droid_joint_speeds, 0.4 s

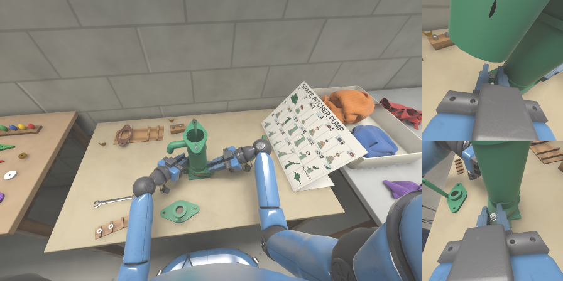R joints 5 8 102 65 -103 -74, 480 -53 75, 0 88 -47, 100 0 0, 19. L joints -4 -8 115 45 -52 -46, 538 57 74, 71 -61 -35, -65 -76 0, 19. Torso joints 515. Base. Camera 106 -9 716, 63 -7 -78, -11 -99 0

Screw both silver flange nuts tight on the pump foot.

[0.00, 0.01, -0.02, 0.01, -0.02, -0.02, 0.90, -0.02, -0.01, 0.00, -0.02, 0.05, 0.03, 0.90, 0.000, 0.000, 0.000, 0.000]
